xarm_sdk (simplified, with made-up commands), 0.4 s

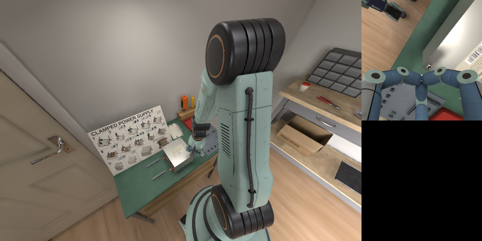R 281 -111 113, -1 1 -100, 100 7 -1, 3, tips 0 -10 132, 8 4 132, -9 5 132. Base. Camera 34 165 769, 56 -39 -73, -57 -82 0
arm.set_servo_cartesian([281.5, -110.7, 112.7, -179.7, -0.7, 94.0])
arm.set_gripper_position(19)
arm.move_thumb(0.0, -9.8, 131.8)
arm.move_index(8.2, 4.3, 131.7)
arm.move_middle(-8.6, 4.6, 132.0)
base.move(0.0, 0.0, 0.0)

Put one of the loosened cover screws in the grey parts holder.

arm.set_servo_cartesian([273.8, -193.5, 78.7, -179.8, 0.0, 90.2])
arm.set_gripper_position(0)
arm.move_thumb(0.0, -5.7, 128.8)
arm.move_index(1.6, 0.4, 126.3)
arm.move_middle(-1.6, -0.4, 126.0)
base.move(0.1, 0.0, 0.0)
